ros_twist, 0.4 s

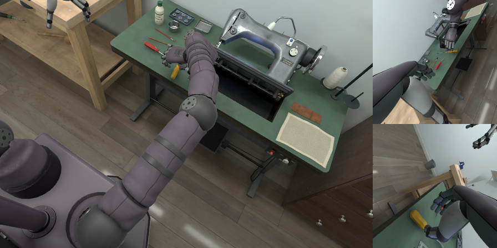R 754 39 825, 39 18 -90, -31 95 6, 40, tips 15 14 139, 21 69 140, 4 69 140, -13 70 136, -27 72 121. L 519 379 1024, 0 0 -100, -88 48 0, 114, tips 15 25 137, 21 -109 140, 4 -110 141, -13 -110 136, -28 -109 119. Camera 80 -315 1646, 47 16 -87, 53 -84 14

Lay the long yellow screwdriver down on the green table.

right_twist: {linear: {x: -0.001, y: 0.002, z: -0.029}, angular: {x: -0.11, y: 0.41, z: -0.05}}
right_gripper: {position: 0.040}
right_thumb: {thumb_x: 0.000, thumb_y: 0.000, thumb_z: 0.000}
right_index: {index_x: 0.000, index_y: 0.000, index_z: 0.000}
right_middle: {middle_x: 0.000, middle_y: 0.000, middle_z: 0.000}
right_ring: {ring_x: 0.000, ring_y: 0.000, ring_z: 0.000}
right_little: {little_x: 0.000, little_y: 0.000, little_z: 0.000}
left_twist: {linear: {x: 0.000, y: 0.000, z: 0.000}, angular: {x: 0.00, y: 0.00, z: 0.00}}
left_gripper: {position: 0.114}
left_thumb: {thumb_x: 0.000, thumb_y: 0.000, thumb_z: 0.000}
left_index: {index_x: 0.000, index_y: 0.000, index_z: 0.000}
left_middle: {middle_x: 0.000, middle_y: 0.000, middle_z: 0.000}
left_ring: {ring_x: 0.000, ring_y: 0.000, ring_z: 0.000}
left_little: {little_x: 0.000, little_y: 0.000, little_z: 0.000}
